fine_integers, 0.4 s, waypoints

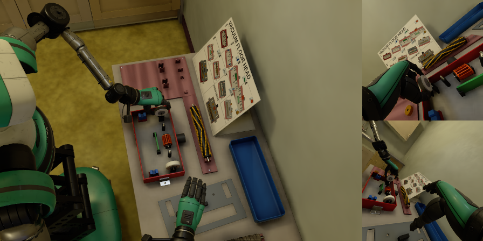R 481 -224 950, 32 56 -77, 36 67 64, 96, tips 15 -12 123, 21 106 124, 4 106 125, -13 107 122, -28 104 102. L 493 170 838, 32 -2 -95, -95 4 -32, 32, tips 15 -14 125, 15 -78 125, 6 -45 62, -11 -42 56, -22 -42 51. Base. Camera 295 -560 2171, 17 44 -88, 96 -27 5
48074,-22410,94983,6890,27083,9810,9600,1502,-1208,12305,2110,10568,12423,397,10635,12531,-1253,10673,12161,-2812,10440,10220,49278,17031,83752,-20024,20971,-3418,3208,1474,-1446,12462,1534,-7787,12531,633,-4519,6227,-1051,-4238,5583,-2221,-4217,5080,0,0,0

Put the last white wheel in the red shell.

48067,-22415,94985,6890,27084,9811,9600,1492,-1200,12307,2112,10562,12425,393,10631,12533,-1256,10666,12164,-2813,10435,10224,49298,17038,81903,-20022,20972,-3422,1653,1527,-2661,12343,1646,-6601,12431,635,-4442,6277,-1073,-4260,5569,-2180,-4216,5066,0,-8,0
